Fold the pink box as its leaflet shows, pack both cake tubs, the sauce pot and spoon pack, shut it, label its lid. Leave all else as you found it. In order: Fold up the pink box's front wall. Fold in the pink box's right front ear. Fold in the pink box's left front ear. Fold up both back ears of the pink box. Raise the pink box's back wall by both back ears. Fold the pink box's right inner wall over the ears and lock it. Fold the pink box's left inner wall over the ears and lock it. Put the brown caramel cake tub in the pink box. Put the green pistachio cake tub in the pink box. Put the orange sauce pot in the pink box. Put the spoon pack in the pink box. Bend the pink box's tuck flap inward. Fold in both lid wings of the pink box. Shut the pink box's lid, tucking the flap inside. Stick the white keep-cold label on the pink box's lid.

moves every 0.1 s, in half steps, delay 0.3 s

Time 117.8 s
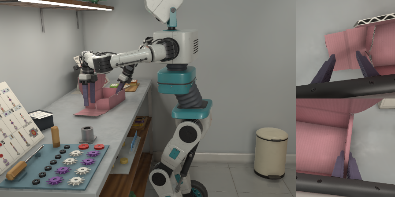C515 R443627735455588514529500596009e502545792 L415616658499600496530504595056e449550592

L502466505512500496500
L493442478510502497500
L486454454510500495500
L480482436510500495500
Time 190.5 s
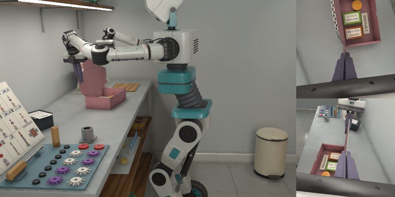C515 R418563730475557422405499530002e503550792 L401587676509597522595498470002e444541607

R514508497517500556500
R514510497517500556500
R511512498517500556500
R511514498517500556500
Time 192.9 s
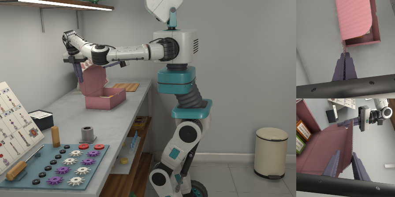C515 R426568728425521438465407511035e541574804 L401587676509597522595498470002e444542608

R536492568496506471500
R523506556500514461500
R515518549503520454500
R513526544506524451500
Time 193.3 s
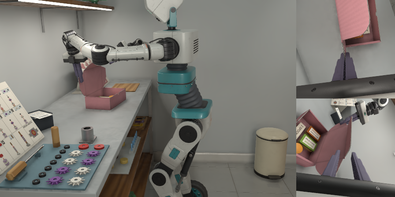C515 R434565743430534438445418517035e548565809 L401587676509597522595498470002e444542608

R512528541507524449500
R513528539508524447500
R513528537508524447500
R511528537507524449500
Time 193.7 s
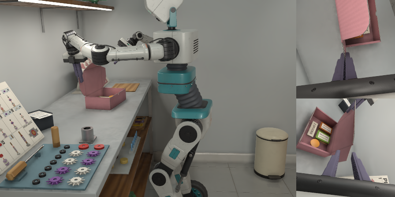C515 R438569753437559449424441526035e547557811 L401587676509597522595498470002e444542608

R510522530507520460500
R506510513506510479500
hold
R500500500
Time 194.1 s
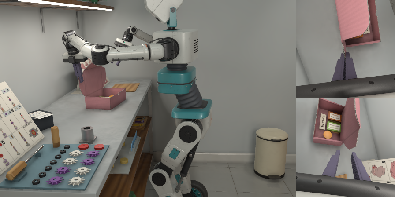C515 R440575762457582462412472539035e534553809 L401587676509597522595498470002e444541608

hold
hold
R480522507506498479500
R462544515513494460500
R447550505519488458500
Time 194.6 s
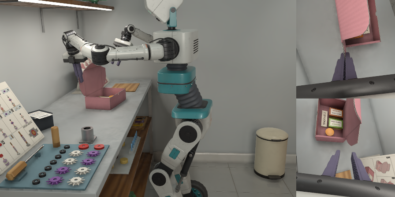C515 R441576763461585465412476540035e530552808 L401587676509597522595498470002e444541608

R443544493518486464500
R454526469513490477500
R469510447507496492500
R478502440e470492471
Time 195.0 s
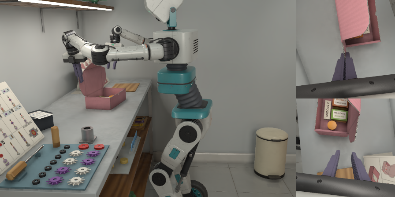C515 R432584764487595472406497533035e512550799 L401587676509597522595498470002e444541608

R482502441502500501465
R487500463
hold
R500500500
